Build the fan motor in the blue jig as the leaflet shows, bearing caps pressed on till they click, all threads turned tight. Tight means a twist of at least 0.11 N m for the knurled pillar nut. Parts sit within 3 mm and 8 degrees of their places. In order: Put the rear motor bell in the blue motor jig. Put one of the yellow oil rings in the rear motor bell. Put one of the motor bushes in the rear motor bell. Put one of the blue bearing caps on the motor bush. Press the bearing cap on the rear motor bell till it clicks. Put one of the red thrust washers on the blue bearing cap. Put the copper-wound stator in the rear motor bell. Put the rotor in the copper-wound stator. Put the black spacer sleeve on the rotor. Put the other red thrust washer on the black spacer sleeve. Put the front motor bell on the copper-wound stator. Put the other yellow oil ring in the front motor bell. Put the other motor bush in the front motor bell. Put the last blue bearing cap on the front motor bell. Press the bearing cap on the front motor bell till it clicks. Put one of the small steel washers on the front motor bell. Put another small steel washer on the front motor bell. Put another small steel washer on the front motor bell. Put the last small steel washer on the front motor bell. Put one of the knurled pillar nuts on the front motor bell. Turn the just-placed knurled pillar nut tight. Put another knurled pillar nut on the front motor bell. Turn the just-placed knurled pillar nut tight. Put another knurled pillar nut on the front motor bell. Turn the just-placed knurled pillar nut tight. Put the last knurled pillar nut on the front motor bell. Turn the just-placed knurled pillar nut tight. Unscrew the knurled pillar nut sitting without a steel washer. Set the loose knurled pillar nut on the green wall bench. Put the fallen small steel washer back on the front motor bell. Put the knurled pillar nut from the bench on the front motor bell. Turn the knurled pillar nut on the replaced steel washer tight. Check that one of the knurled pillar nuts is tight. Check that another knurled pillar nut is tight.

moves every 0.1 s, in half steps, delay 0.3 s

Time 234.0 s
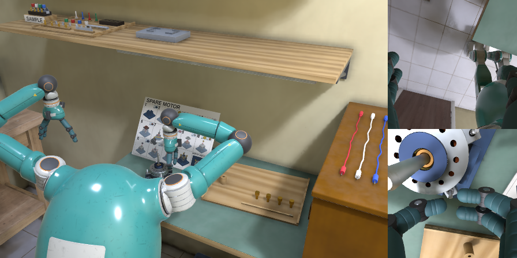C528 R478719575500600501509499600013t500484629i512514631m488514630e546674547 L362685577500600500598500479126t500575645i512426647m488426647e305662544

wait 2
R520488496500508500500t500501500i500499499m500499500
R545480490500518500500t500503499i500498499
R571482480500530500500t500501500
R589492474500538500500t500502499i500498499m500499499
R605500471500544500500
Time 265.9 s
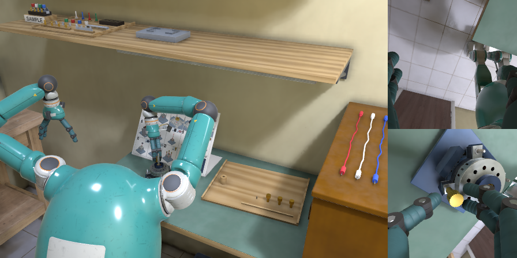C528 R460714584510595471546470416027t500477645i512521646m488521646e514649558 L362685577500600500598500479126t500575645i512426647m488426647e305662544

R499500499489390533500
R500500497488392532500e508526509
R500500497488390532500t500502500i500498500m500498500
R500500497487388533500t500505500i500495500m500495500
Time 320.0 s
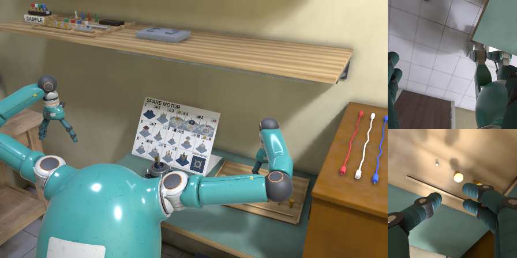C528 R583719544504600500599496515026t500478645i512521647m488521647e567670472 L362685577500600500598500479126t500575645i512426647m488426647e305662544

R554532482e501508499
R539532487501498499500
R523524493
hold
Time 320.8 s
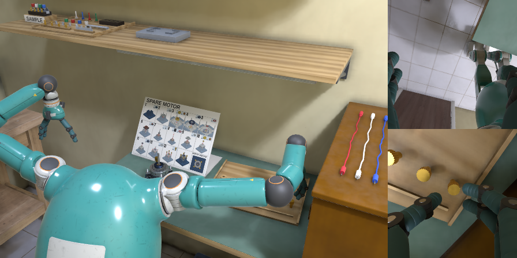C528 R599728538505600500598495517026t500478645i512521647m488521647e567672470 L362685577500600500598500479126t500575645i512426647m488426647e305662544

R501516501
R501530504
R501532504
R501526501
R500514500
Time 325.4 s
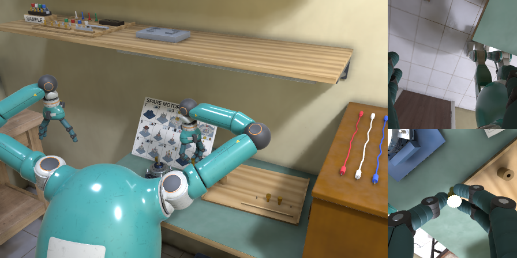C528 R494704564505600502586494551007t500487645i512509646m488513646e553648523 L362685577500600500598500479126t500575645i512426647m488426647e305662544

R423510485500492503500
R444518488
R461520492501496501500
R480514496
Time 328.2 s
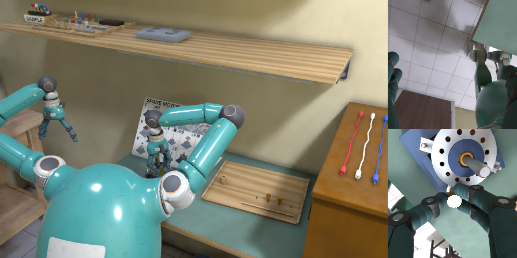C528 R468713559504600503581495558007t500487645i512509646m488512646e537644540 L362685577500600500598500479126t500575645i512426647m488426647e305662544

R501500501509530508500
R501500501504512504500
R501500501504508504500
R501500501504508504500
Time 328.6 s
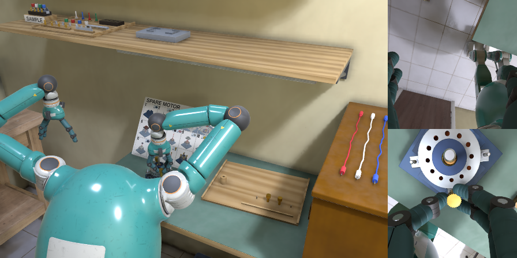C528 R468713559498599515598500519007t500487645i512509647m488512646e541642535 L362685577500600500598500479126t500575645i512426647m488426647e305662544

R501500501503508503500
R501500501503508503500
R501500501503508503500
R501500501504508504500
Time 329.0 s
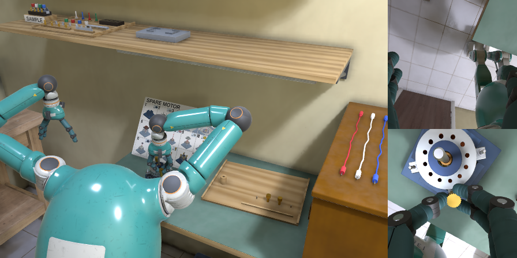C528 R468713559496598518599502512007t500487646i512508647m488512646e542643534 L362685577500600500598500479126t500575645i512426647m488426647e305662544

R501500501504508504500
R501500501503508503500
R500500503503508503500
R500500503504508504500
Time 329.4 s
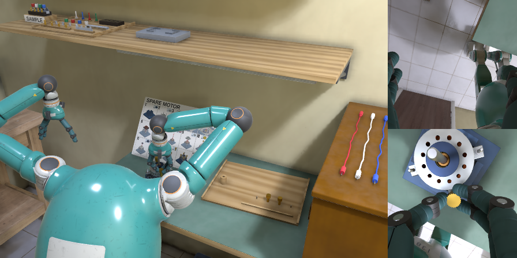C528 R468713559494598520600504506007t500486646i512508647m488512646e543643532 L362685577500600500598500479126t500575645i512426647m488426647e305662544

R501500501504508504500
R500500503503508503500
R500500503503508503500t500514493i500494497m500491497
R500500503504508504500
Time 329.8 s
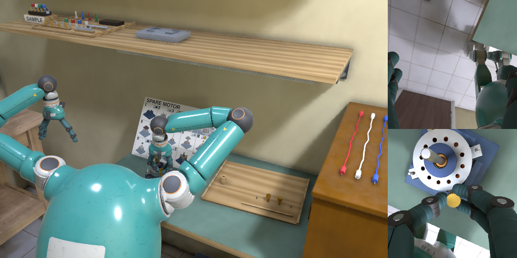C528 R468713559494597522600506501007t500486646i512508647m488511646e544643532 L362685577500600500598500479126t500575645i512426647m488426647e305662544

R500500503504508504500
R501500501504508504500
R501500501504508504500
R499500501503508503500
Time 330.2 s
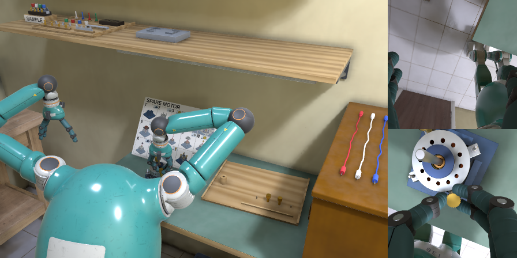C528 R468713559493597524599509494007t500487645i512508646m488512646e544643531 L362685577500600500598500479126t500575645i512426647m488426647e305662544

R495504497e501534528
R492506497503504500500e511582560
R497502500504508504500e514616567
R503500503502530514500e515614551
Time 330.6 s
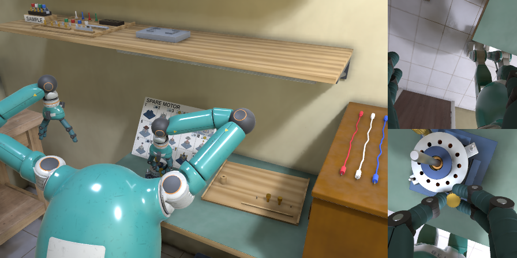C528 R468713559493596526599511489007t500487645i512508646m488512646e545645533 L362685577500600500598500479126t500575645i512426647m488426647e305662544

R504500504497566524500
R504500504494592529500
R503500503492604531500
R503500503491604532500
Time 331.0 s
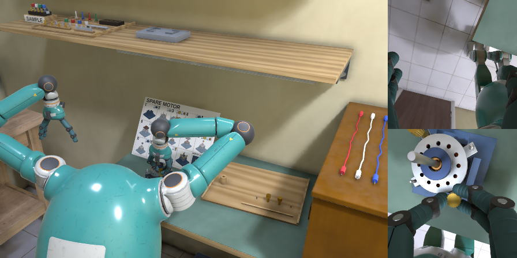C528 R468713559491596528595517473007t500487645i512508646m488512645e547665543 L362685577500600500598500479126t500575645i512426647m488426647e305662544

R501500504492604534500
R503500503494604532500
R501500501494604532500
R500500503491604532500i500496499
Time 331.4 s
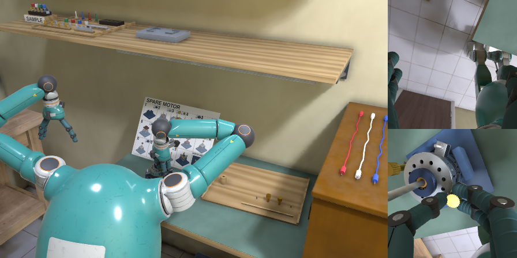C528 R469713559491596528544529415007t500486645i512508645m488513646e548663542 L362685577500600500598500479126t500575645i512426647m488426647e305662544

R500500503491604532500
R500500503492604534500e504510502
R499502501492604534500m500487495e502528511
R498502504494582527500
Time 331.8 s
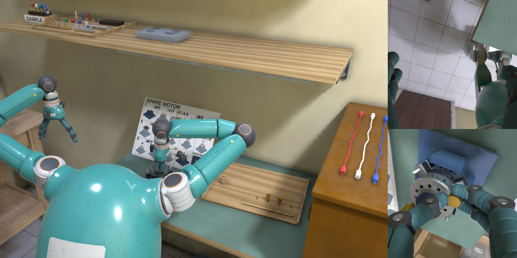C528 R469713559492596528457522413006t500488645i512508645m488514647e548662541 L362685577500600500598500479126t500575645i512426647m488426647e305662544

R498500504496544514500e497514508
R497500505
Rm500485494
hold
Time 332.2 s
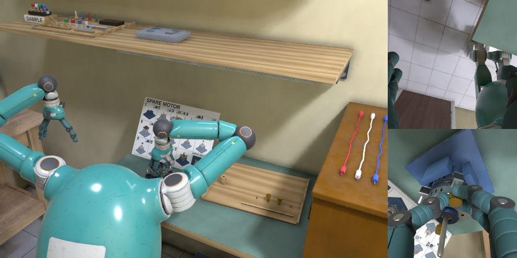C528 R470713559492596528414507450005t500489644i512507645m488515648e548666542 L362685577500600500598500479126t500575645i512426647m488426647e305662544

R499500501500500500500
hold
hold
hold
R500500500500500500500
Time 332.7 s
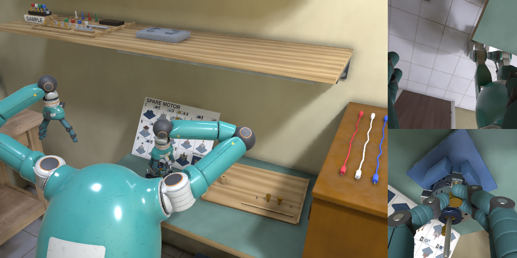C528 R470713559492596528413507451005t500489644i512507645m488514648e548667543 L362685577500600500598500479126t500575645i512426647m488426647e305662543

Rt500511495i500498500m500485493
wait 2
R497500503501498501500t500508497m500488495e497510505
R497500505504490499500t500503499i500499500m500496499e498514507
R497500505508452488500t500499500i500501500m500501500
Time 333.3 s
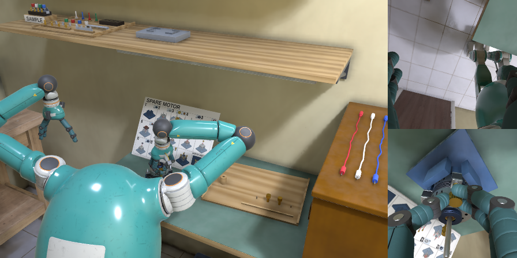C528 R470713559492596527413507451005t500489644i512507645m488514647e548666543 L362685577500600500598500479126t500575645i512426647m488426647e305662543

R495500507509414474500t500498500i500502500m500502500
R495500507509396468500t500497499i500504500m500503499
R496500504509390468500t500497499i500505500m500504499
R496502504509390468500t500491500i500511500m500506499
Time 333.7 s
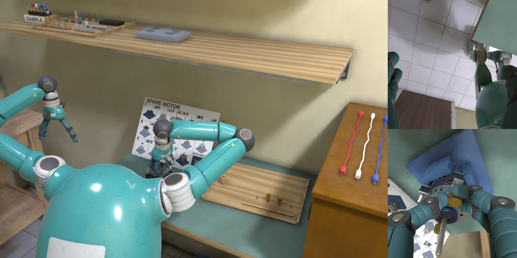C528 R469713559492596528443519420010t500486645i512509645m488516648e548669544 L362685577500600500598500479126t500575645i512426647m488426647e305662543

R497502503511390467500t500492501i500512501
R497502500511390467500t500495501i500512501m500503500
R497500497511390467500t500499501i500504501m500501500e494504505
R497500497511392467500i500499501
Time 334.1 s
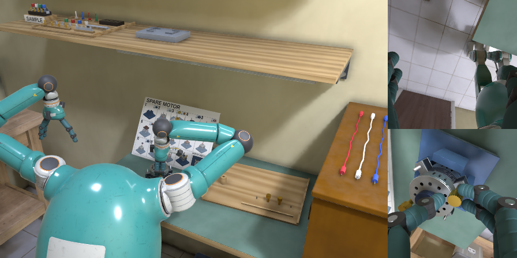C528 R469713560491595529514530405025t500479645i512519646m488521647e547673547 L362685577500600500598500479126t500575645i512426647m488426647e305662543

R499500499511392467500
R499502499509390465500i500498500
R501502499508392466500
R500500497508392466500
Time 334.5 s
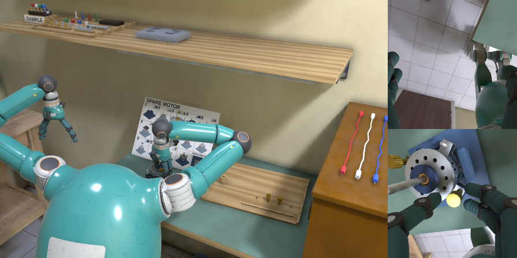C528 R468713559491595529589521459028t500478645i512522647m488522647e546675548 L362685577500600500598500479126t500575645i512426647m488426647e305662544

R500500497511392467500t500504500i500496500m500496500
R501500499511392467500t500505500i500495500m500495500e507490493
R501500499509392468500t500505500i500495500m500495500
R501500499509390468500t500505500i500495500m500495500
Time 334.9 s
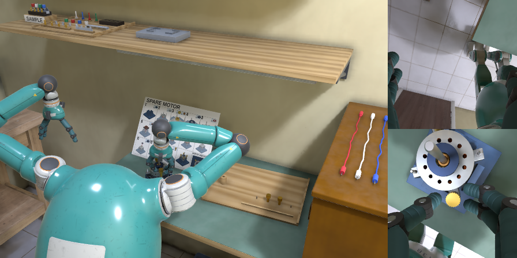C528 R468714559491595529592497538024t500480646i512520647m488520647e544678550 L362685577500600500598500479126t500575645i512426647m488426647e305662544

R501502499509390465500t500505500i500495500m500495500e492526512
R500502500511392467500t500505500i500495500m500495500
R501502501509398468500t500500499i500495500m500495500
R503500500504438480500i500495500m500498500
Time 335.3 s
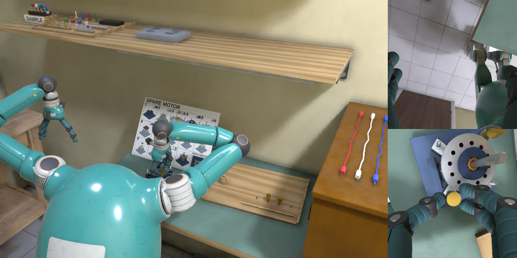C528 R469714559491595529533475591013t500484646i512514647m488514647e544679550 L362685577500600500598500479126t500575645i512426647m488426647e305662543

R501500501502486496500t500504499i500499499e498512504
R500500500496542514500t500509498i500496498m500497499
R500500500493586525500m500496498
R499500501491604532500t500509497i500494498m500495498e509476489
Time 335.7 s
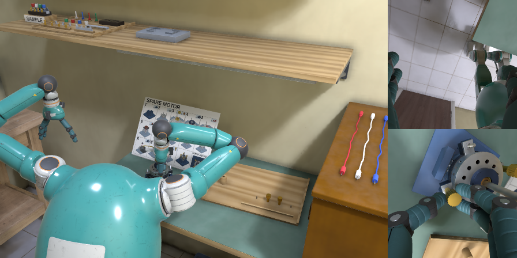C528 R469714559491595529500471596011t500484646i512512647m488512647e543683551 L362685577500600500598500479126t500575645i512426647m488426647e305662543

R497500503492608534500i500493497
R498500504491610535500t500510496m500494497e506476489
R498498504489608533500t500511495i500494497m500492496
R497498503489608533500
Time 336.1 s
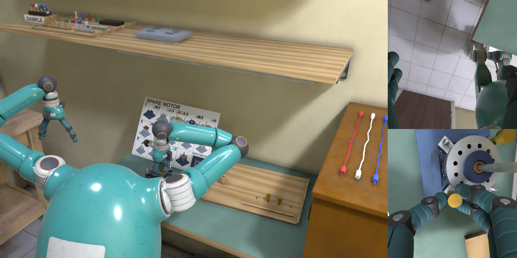C528 R468714559491595529572486568008t500486646i512511646m488512647e544679550 L362685577500600500598500479126t500575645i512426647m488426647e305662543

R499498501492610534500m500491497
R500498503492610534500
R500498503491610535500e505484490
R500498503491610535500i500496499m500492498
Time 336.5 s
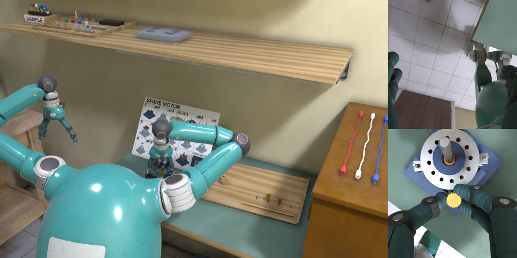C528 R468714559492595529599511494008t500486645i512509645m488513646e545676549 L362685577500600500598500479126t500575645i512426647m488426647e305662544

R501500501491610535500m500490497
R501500501491608535500
R501500501492608534500e505486490
R501500501491608532500
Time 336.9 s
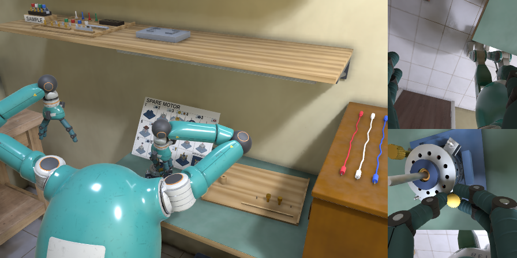C528 R469714559491595529558528424008t500486645i512509645m488513646e546673547 L362685577500600500598500479126t500575645i512426647m488426647e305662543

R501500501491610535500
R501500501491608535500
R500500500491608535500i500497500m500488496e504484489
R499500501492608534500
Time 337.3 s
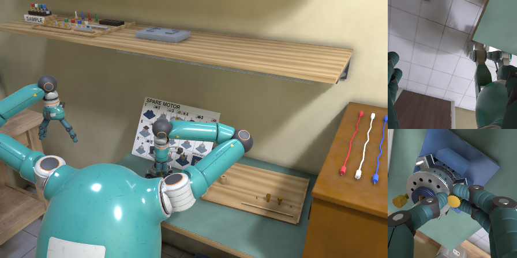C528 R469713559491595529488528405007t500487645i512509645m488514647e547671545 L362685577500600500598500479126t500575645i512426647m488426647e305662544

R500502503492602531500e501504501
R500502503494566521500
hold
hold
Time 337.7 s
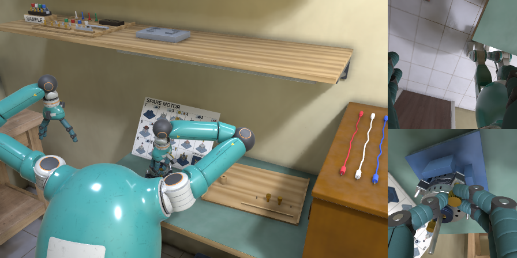C528 R469714559492595529416508447006t500488645i512509645m488513647e548669544 L362685577500600500598500479126t500575645i512426647m488426647e305662543

Rm500488494
R500500500500500500500
hold
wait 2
R498500504t500508497i500498499m500489495
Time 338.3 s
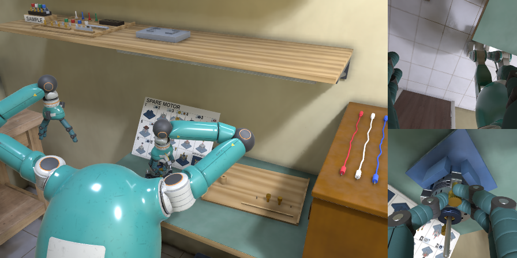C528 R469713559492596528413507451006t500488645i512509645m488513647e548669544 L362685577500600500598500479126t500575645i512426647m488426647e305662543

R497502505501492499500t500503499i500499500m500495498
R497500505505454488500t500499500i500501500m500501500
R497500505510414475500t500498500i500502500m500502500
R497502505510394469500t500497500i500503501m500503500
R497502505511390467500t500497500i500503501m500504500
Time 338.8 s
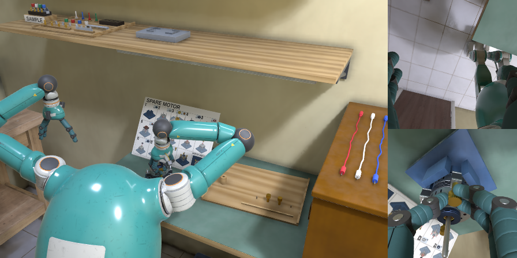C528 R469713559491596528421511439008t500486645i512509645m488513647e548670545 L362685577500600500598500479126t500575645i512426647m488426647e305662543

R497502503509388465500t500492500i500509501m500507500e495512510
R499500501509388465500t500494500i500509500
R497500500511390467500i500509500
R499500499511392467500i500503500m500501499
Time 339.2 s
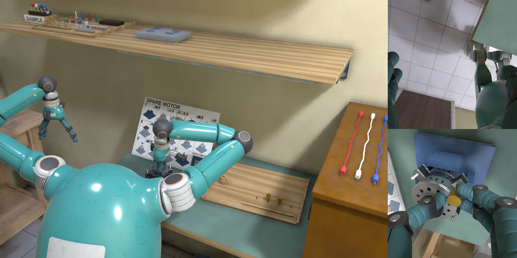C528 R469713560491595528504529404022t500480645i512518646m488519647e547673547 L362685577500600500598500479126t500575645i512426647m488426647e305662543

R499502499511392467500e497508505
R499500499511392467500
R500500497508392466500i500499500
R500500497508392466500
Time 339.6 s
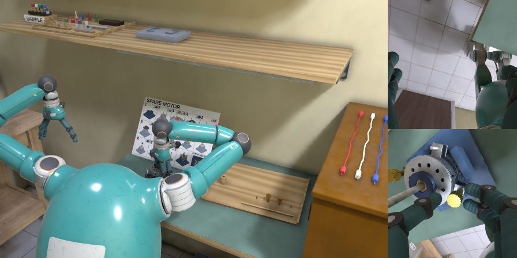C528 R468714560491595529577525442027t500478645i512523646m488521646e546675548 L362685577500600500598500479126t500575645i512426647m488426647e305662544

R499502499511390467500
R499502499511390467500t500503500i500496500m500497500e506490495
R501500499511392467500t500504500i500495500m500496500
R501500499511392467500t500504500m500496500
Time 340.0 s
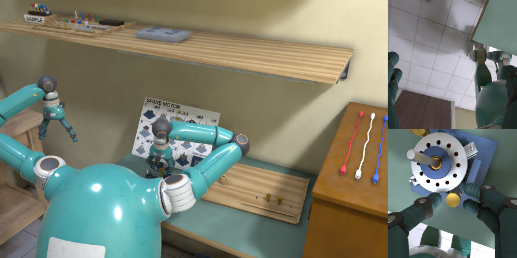C528 R468714559491595529598504519027t500478645i512522646m488521646e544679550 L362685577500600500598500479126t500575645i512426647m488426647e305662544

R501502499508392466500t500504500i500495500m500496500
R501500499508392466500t500504500i500495500m500496500
R501500499509390468500t500504500i500495500m500496500
R501500499509396468500t500499500i500495500m500496500
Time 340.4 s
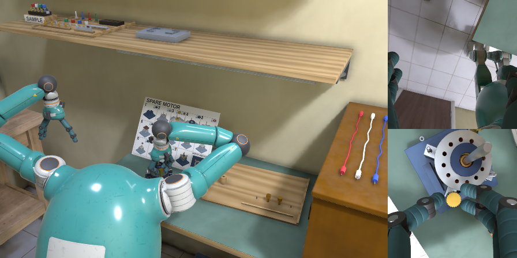C528 R468714559491595529561482577018t500482645i512517646m488517646e545679550 L362685577500600500598500479126t500575645i512426647m488426647e305662544

R501500501507436481500i500495500m500496500e495518507
R501502501502486496500i500500499m500496500
R500502500495542512500i500501500m500495500
R499500499491586526500m500495500
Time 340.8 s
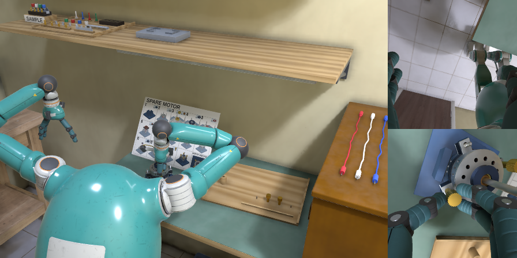C528 R469714559491595529494471595013t500482645i512512647m488512646e544682551 L362685577500600500598500479126t500575645i512426647m488426647e305662544

R497500500491604532500t500502499i500497499m500499499e508476491
R499500501491608532500t500506498i500494498m500496498
R499498501491610532500t500510496i500491497m500493496
R499498501491610535500m500492496e506484492
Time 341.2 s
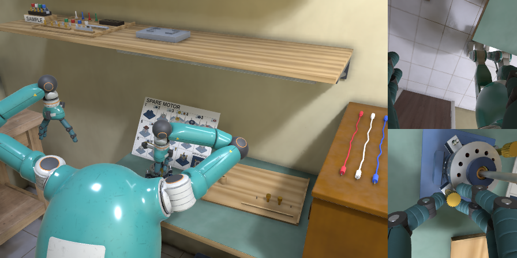C528 R469714559491595529546479586012t500482645i512513647m488510647e544680550 L362685577500600500598500479126t500575645i512426647m488426647e305662543

R499498501491610535500t500506498i500496499m500494498
R499498501491610535500m500494498
R497498503491608532500i500498499
R498498504491610532500t500507497i500497498m500493497
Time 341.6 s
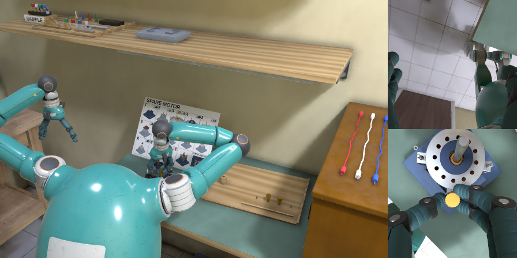C528 R469714559491595529599505515009t500484645i512509646m488510646e545677549 L362685577500600500598500479126t500575645i512426647m488426647e305662544

R498498504491608535500t500508497i500496498m500491497e508482488
R501500504491610535500t500509496i500495498m500490496
R501500504492610534500t500509497m500489496
R501500504492608534500
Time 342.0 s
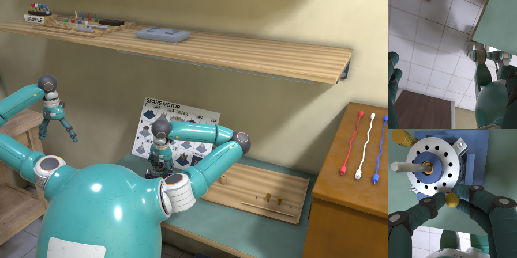C528 R468714559491596528574525438009t500485645i512509645m488512647e546674547 L362685577500600500598500479126t500575645i512426647m488426647e305662544

R501500504492608534500i500496499
R501500504491608535500e504486489
R501500504491610535500
R500500503492610534500i500496499m500487495
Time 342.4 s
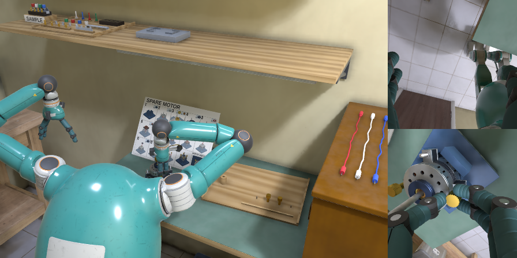C528 R469714559491595529499529404008t500485645i512509645m488512647e547671546 L362685577500600500598500479126t500575645i512426647m488426647e305661543

R500500503492610534500
R501500504491600532500e504502496
R501500504494562521500
R501500504499524508500
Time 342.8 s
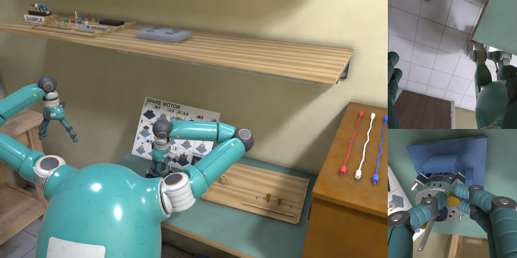C528 R469714559492595529431515429007t500486645i512508645m488512647e548669544 L362685577500600500598500479126t500575645i512426647m488426647e305662543

hold
R500500506
R500500500500500500500
hold
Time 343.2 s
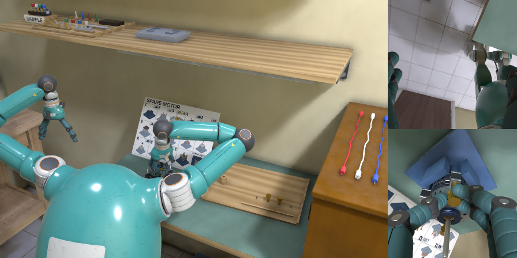C528 R469714559491595528413506451007t500486644i512508645m488512647e548669544 L362685577500600500598500479126t500575645i512426647m488426647e305662543

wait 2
R501500504t500506497i500498500m500489495
R500500506500492497500t500503499i500499500m500495498
R500500506505454485500t500499500i500501500m500501500
R500500506509414474500t500498500i500502500m500502500
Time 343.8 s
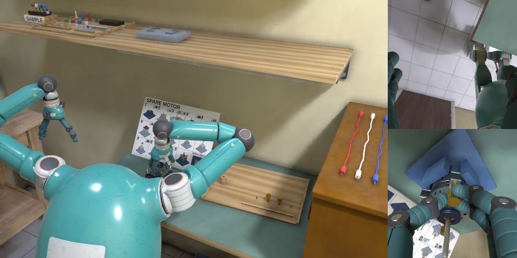C528 R469714559491596528414507450007t500486644i512508645m488512647e548669544 L362685577500600500598500479126t500575645i512426647m488426647e305662544

R498500504510394469500t500497500i500503500m500503500
R498500504511390467500t500496500i500503500m500503500
R497502503511390467500t500493500i500508500m500509499
R497502503509390465500t500495501i500509501m500509499
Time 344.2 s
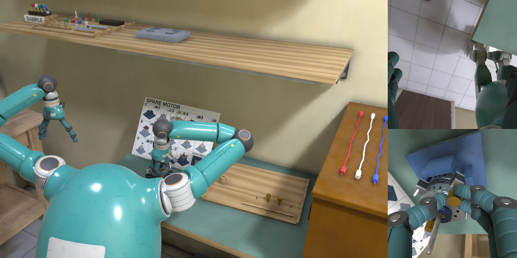C528 R469713559491595529461523411013t500484644i512513645m488515648e547671545 L362685577500600500598500479126t500575645i512426647m488426647e305662543

R497500500511392467500i500509501m500506499
R499500499509390468500i500504501m500501500
R500502497509390465500i500501501
R499500499509392465500
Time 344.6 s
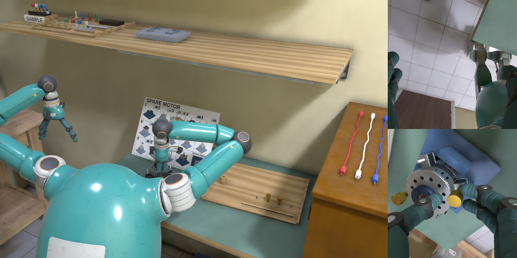C528 R468713560491595529534530411027t500478645i512521646m488523647e546675548 L362685577500600500598500479126t500575645i512426647m488426647e305662543

R499500499509392468500i500499500
R499500499509392468500e500508503
R500502497511392467500e503488495
R500502497511390467500t500504500i500496500m500496500e506486492
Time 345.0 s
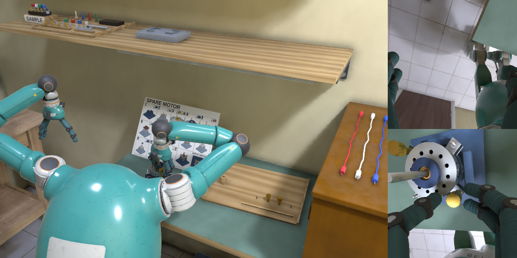C528 R468714559491595529596516478027t500478645i512522647m488522647e545678549 L362685577500600500598500479126t500575645i512426647m488426647e305662543

R501500499511390467500t500505500i500495500m500495500
R501500499508392466500t500505500i500495500m500495500
R500500500508392466500t500505500i500495500m500495500
R501500499511390467500t500505500i500495500m500495500e492532512
